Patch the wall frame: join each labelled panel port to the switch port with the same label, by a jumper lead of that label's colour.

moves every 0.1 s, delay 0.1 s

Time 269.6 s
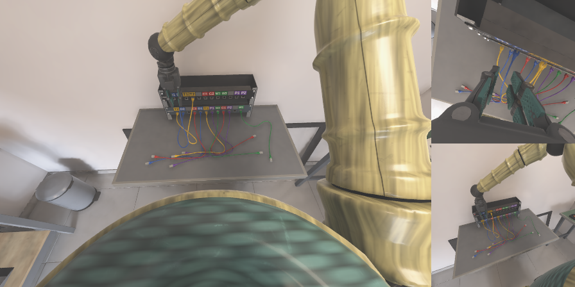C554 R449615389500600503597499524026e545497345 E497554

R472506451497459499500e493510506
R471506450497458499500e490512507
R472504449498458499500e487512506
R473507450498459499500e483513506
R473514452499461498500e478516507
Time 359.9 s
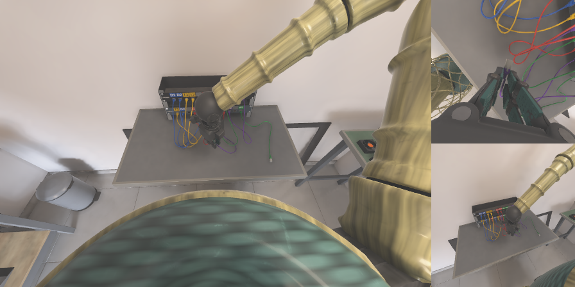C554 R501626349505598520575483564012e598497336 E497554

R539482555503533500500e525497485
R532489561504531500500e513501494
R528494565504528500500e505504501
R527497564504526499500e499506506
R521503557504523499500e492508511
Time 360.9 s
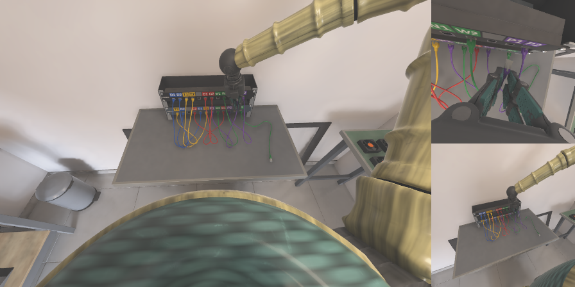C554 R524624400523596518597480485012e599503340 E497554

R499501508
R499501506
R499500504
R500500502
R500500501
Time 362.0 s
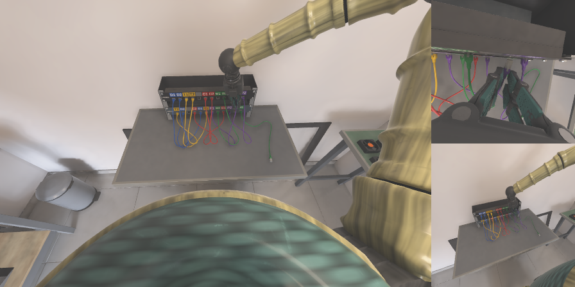C554 R524625404520596519597483484012e601504340 E497554

R500500500500500503500
R499500500500500502500
R499500500500500502500
hold
hold
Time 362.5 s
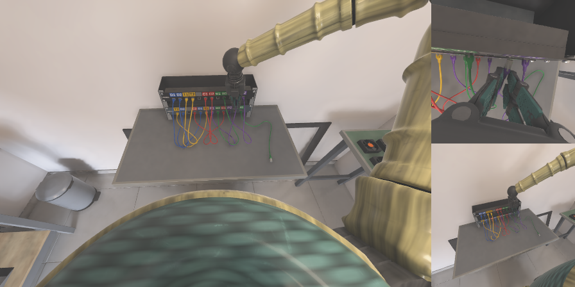C554 R524625404516597520598487485012e603505339 E497554

R499500501
R499500502
R499500503e501503502
R500499503
R500499503
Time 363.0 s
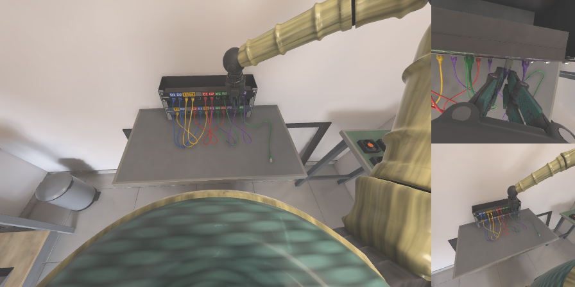C554 R524625405515597520598488485012e603506340 E497554

R500500502
R500500500
hold
hold
hold
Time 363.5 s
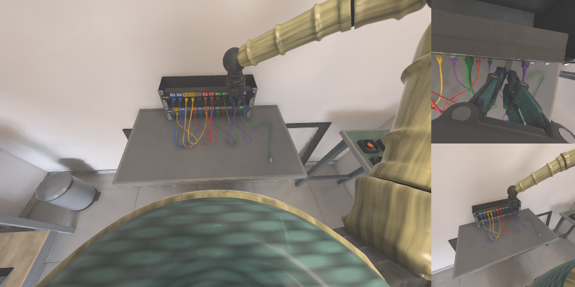C554 R524625405515597520598488485011e603506340 E497554

hold
hold
R498500500500499501500
R498500499
R498500499500500501500
R498501500
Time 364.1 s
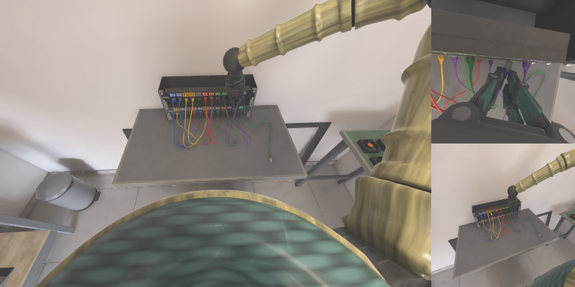C554 R523625405514597520598489485011e603506340 E497554

hold
R498501501499499500500
R500499501496496501500
R501497502493492501500
R503496503491490501500
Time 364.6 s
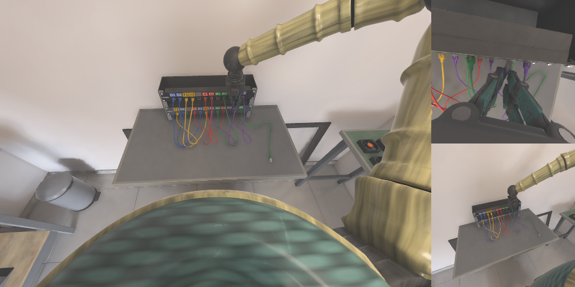C554 R523625405512598515599489490011e605508340 E497554

R504495504490489501500
R502496502493493500500
hold
hold
R500498503497498500500
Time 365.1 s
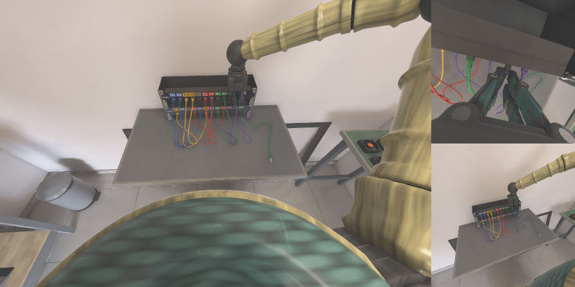C554 R525623406511599506599489501011e607511341 E497554

R501496505494497500500
R500497507496498500500e500508505
R499499507
R500499507
R500500508
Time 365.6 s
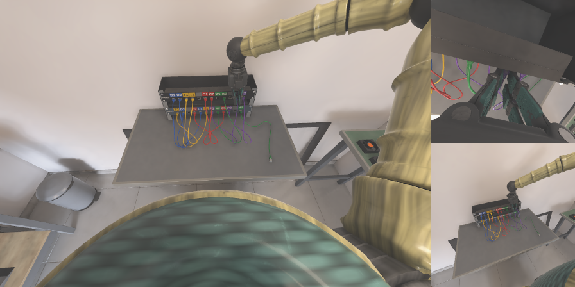C554 R525623408511599500599489505011e606514344 E497554

R499500509
R499500509
hold
hold
R500500502
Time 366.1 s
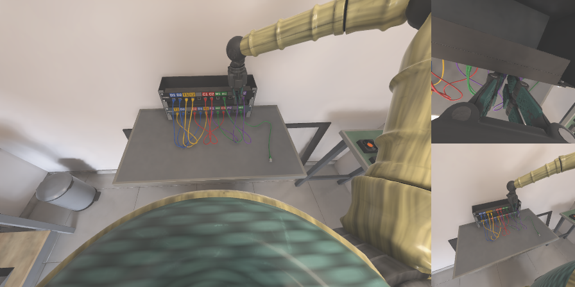C554 R525623410511599500599489505011e606514344 E497554

R500499498
R500499497
hold
hold
R499499499
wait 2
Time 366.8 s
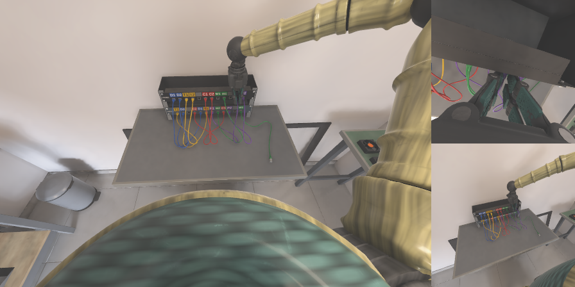C554 R525623409511599501599489505011e606513343 E497554

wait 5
R500499499500500500510
R500499499500500500508
hold
R499500500
R499498499
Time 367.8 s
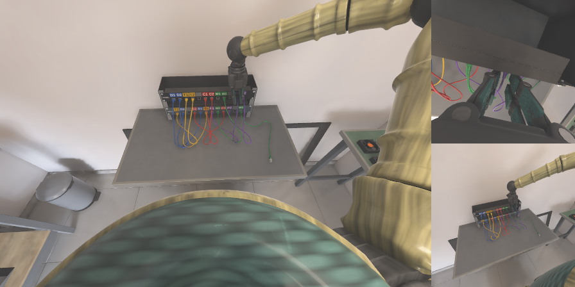C554 R525623409511599501599489505020e606513343 E497554

R499488495
R499479488500498500507
R502480474500493500500e515488485
R508486464500485500500e525493481
R515495466499474501500e533501480
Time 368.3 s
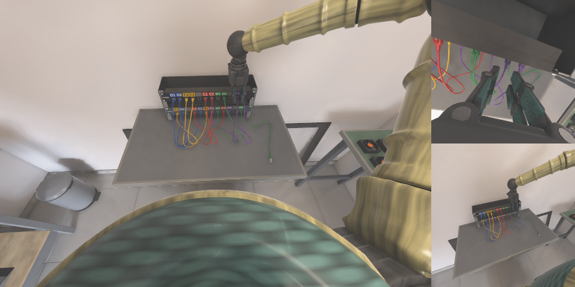C554 R526616401511599502599489512027e613508337 E497554

R519501473499465501500e536509482
R520504477499461501500e538513482
R520504478499460501500e537515481
R520503477499460501500e536516480
R520503477498460501500e535517479
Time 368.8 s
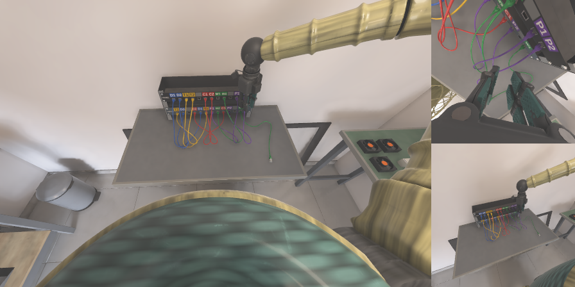C554 R535616388506600507575491565027e628513328 E497554

R521503477498460500500e533518479
R521504477499460500500e531518478
R520504478499460500500e530518478
R520504477498461500500e528519478
R520503477498461499500e527518477
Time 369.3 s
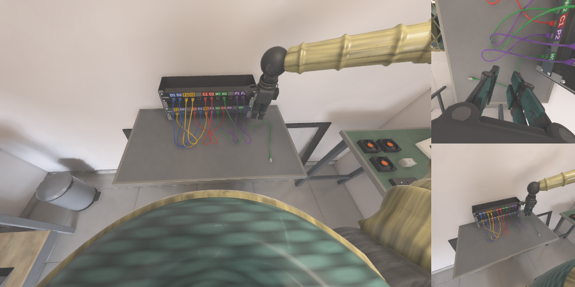C554 R547618375500600506503494600027e650525314 E497554

R520503477498460499500e525518477
R520503477499460499500e524518476
R520504477499460499500e522518476
R520504477499460498500e521518476
R520506478499460498500e519518477
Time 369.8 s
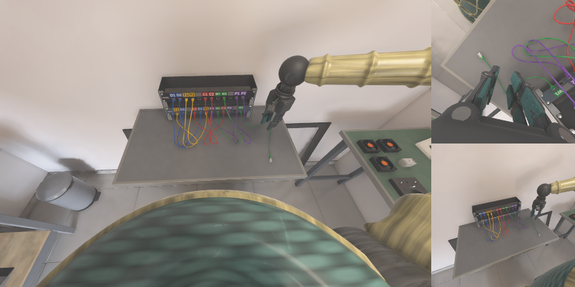C554 R558620364497600503441496580027e661533304 E497554

R519517478499460498500e517521480
R517531481499462498500
R511547487499470498500
R505555494499480499500
R500551498500487499500e497515514
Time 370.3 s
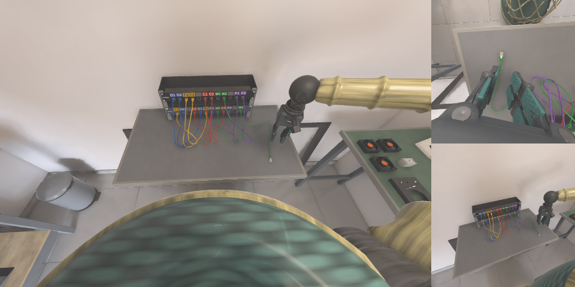C554 R567633354499600500403499525027e668543296 E497554

R499541500500492499500e496513514
R500530499500495500500
R500521500500496500500
R499513500
R499509500501499500500
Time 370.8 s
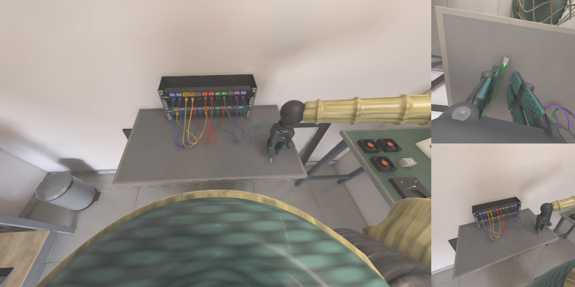C554 R568654354500600499400500508027e666549303 E497554

R499506500501499500500
R500504499500499500500
R500502500
R500501500
R499500500
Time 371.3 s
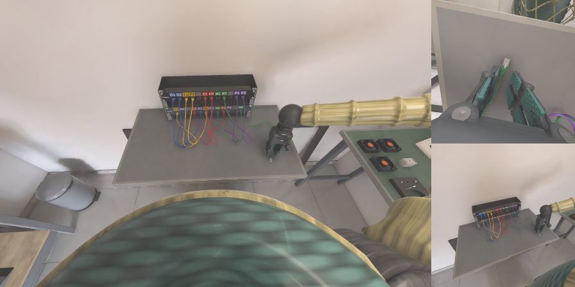C554 R568657353500600500400500507027e666549303 E497554

hold
hold
R500501500500500500493
R501508500
R501515500
R501517501
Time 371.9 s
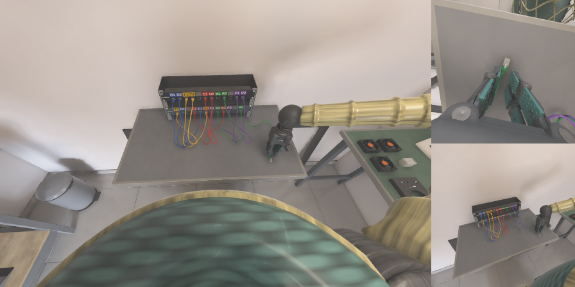C554 R568658354500600500400500507020e666550304 E497554

R501515500e499508504
R501509500
R500503500
hold
R499501500500500500481
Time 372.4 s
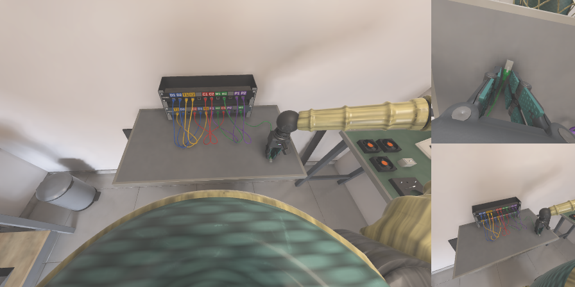C554 R569664354500600500400500507020e665552306 E497554

hold
hold
hold
hold
hold
R499488500500506500500
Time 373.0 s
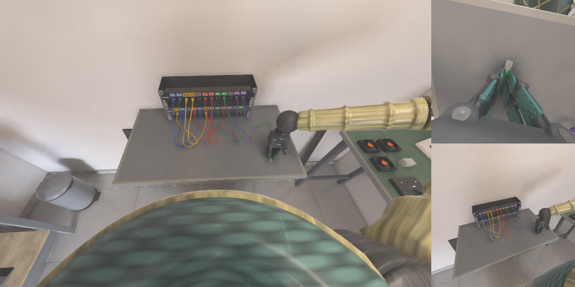C554 R569664354500600500400500507011e665552306 E497554

R496475499500512500500
R488462495499522501500e500489494
R478455491498531501500e499485498
R470453488497537501500e492481506
R464456487497540501500e488478512
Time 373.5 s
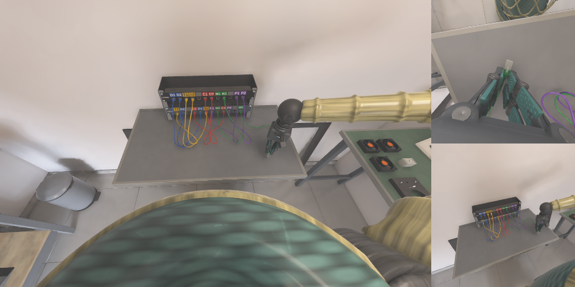C554 R560645350498600498413499550011e664545304 E497554

R460461489497542502500
R458465492497542503500
R455470496498542503500
R451475500498542503500e470473528
R447480505499542503500e464476533
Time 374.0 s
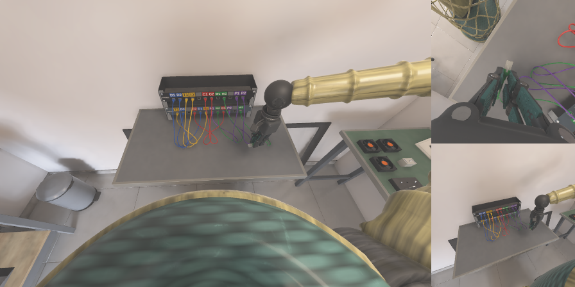C554 R538627347493600498474500596011e652531316 E497554

R446485509499542504500
R450489516500542504500
R455490522501542504500e458477527
R462492530501542503500e461481524
R469494538502542503500e463484520
